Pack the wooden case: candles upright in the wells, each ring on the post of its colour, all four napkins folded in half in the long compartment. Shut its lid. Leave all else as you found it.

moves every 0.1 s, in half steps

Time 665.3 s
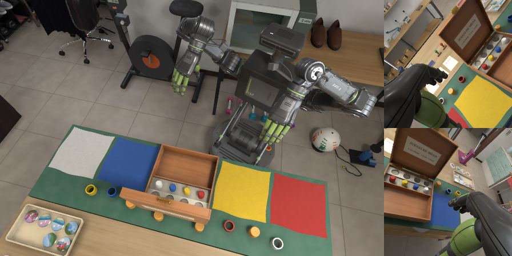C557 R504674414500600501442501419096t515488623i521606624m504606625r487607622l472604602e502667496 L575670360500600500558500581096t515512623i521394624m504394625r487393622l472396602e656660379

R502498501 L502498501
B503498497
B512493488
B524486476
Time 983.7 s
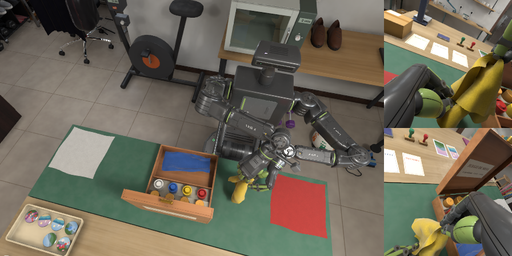C557 R563720330500600500416500445000t514545624i521554627m503551626r487547621l472549609e522673390 L571749334414549489487500599000t514456623i522450626m504457623r488453622l472452610e684726357

hold
hold
R499498502500498500500 L499498502498500499500
R499498502498496499500 L500496500498502499500
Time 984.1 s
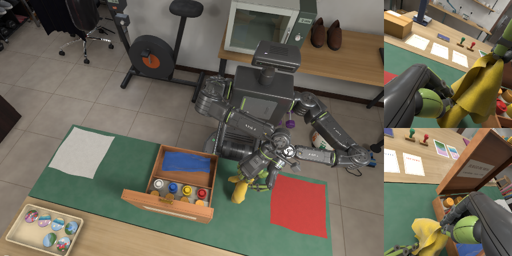C557 R563720330500600500417500445000t514545624i521554627m503551626r487547621l472549609e521673390 L571749334414550488487501599000t514456623i522450626m504457623r488453622l472452610e684726357

R498496503498494499500 L502494501498502496500
R496496502497490501500 L504494500496504495500
R496494502495486501500 L506492501495506492500
R498494503495484501500 L508490498494506491500
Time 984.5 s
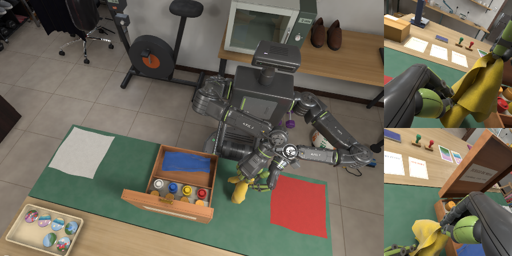C557 R563720330500600497422498438000t514545624i521554627m503551626r487547621l472549609e519673391 L572748334416553490491504599000t514456623i522450626m504457623r488453622l472452610e686724358

R500494504493482500500 L508488498492506490500
R498496503493480500500 L511486497493506489500
R498494503493478500500e477496514 L514484497492508486500
R498494503493476500500 L515484495490510485500e515472509
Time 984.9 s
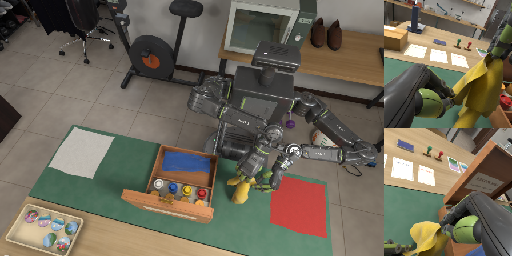C557 R562719330500600492432494427000t514545624i521554627m503551626r487547621l472549609e514672393 L575746332420560491497511599000t514455623i522450626m504457624r488453622l472452610e689720359

R498494503492474502500 L515480495489510487500e516468512
R496494502490472501500 L516476496488510486500
R496494502490470501500 L518478494489510484500
R498492503490468501500 L518472494488510481500
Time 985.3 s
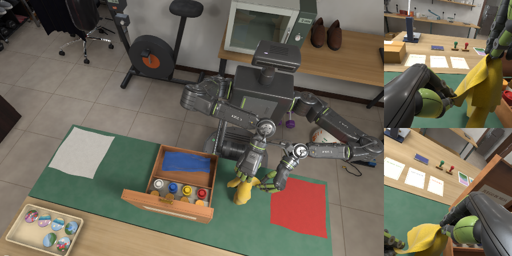C557 R562718330501599486447489416000t514545624i521553626m503551626r487547621l472549609e507672396 L579742331426567492505518598000t514455623i523450626m504456624r488453622l472452610e692714362

R498494503490468501500 L519470493488512481500
R495494504490468501500 L519470493487512483500
R495494504490468501500 L519468493487512483500
R496494502490466501500 L518464494488512481500
